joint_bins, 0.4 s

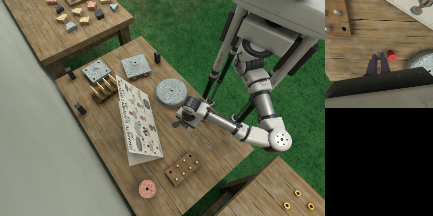R joints -54 80 93 135 -80 -95 -82, 566 -87 123, 0 0 -100, 1 -100 0, 11. Torso joints 626. Base. Camera 937 48 1042, -36 -29 -89, -62 79 0

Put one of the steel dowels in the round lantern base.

178 124 124 144 126 120 63 0 128 128 128 128
